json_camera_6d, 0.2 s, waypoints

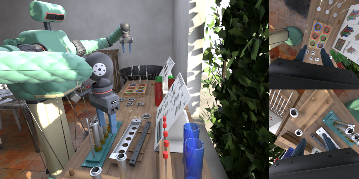R -94 127 555, 7 94 33, -69 -19 70, 58. L -68 -343 1439, 7 94 32, 99 -3 -12, 46. Camera 510, -7 -94 -32
{"right": {"position": [-0.094, 0.127, 0.555], "rotation": [-0.721, 0.277, -0.635, -0.689, -0.194, 0.698], "gripper": 0.058}, "left": {"position": [-0.068, -0.343, 1.439], "rotation": [0.106, -0.331, 0.938, 0.992, -0.032, -0.123], "gripper": 0.046}}

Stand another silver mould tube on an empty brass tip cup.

{"right": {"position": [-0.066, 0.155, 0.525], "rotation": [-0.721, 0.275, -0.636, -0.689, -0.185, 0.701], "gripper": 0.058}, "left": {"position": [-0.068, -0.343, 1.439], "rotation": [0.106, -0.330, 0.938, 0.992, -0.032, -0.123], "gripper": 0.046}}
